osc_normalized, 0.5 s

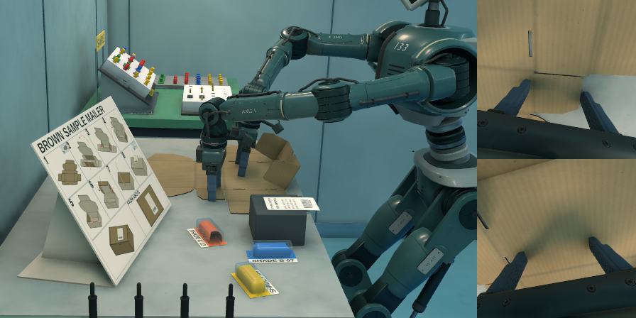R 519 -30 816, 14 0 -99, -1 100 0, 100. L 597 166 815, -3 -5 -100, 15 99 -6, 81. Base. Camera 642 1765 1398, -6 -95 -30, -100 5 4

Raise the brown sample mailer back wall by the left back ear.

[0.000, 0.000, 0.000, 0.000, 0.000, 0.000, -0.81, -0.013, -0.007, 0.005, -0.044, -0.302, 0.019, -0.46, 0.000, 0.000, 0.000]
